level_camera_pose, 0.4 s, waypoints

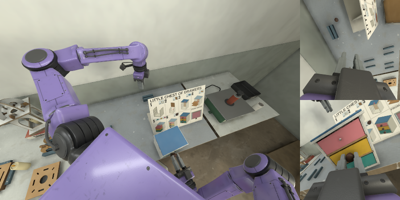R 151 686 70, -38 0 93, 88 31 36, 24. L -51 446 428, 0 100 1, -21 1 -98, 24. Base. Camera 772, 0 81 58, 100 0 0
R538672268462500593588531536024 L487611357500600501479501402024 B500500500

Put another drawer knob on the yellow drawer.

R537672269463500593570565528019
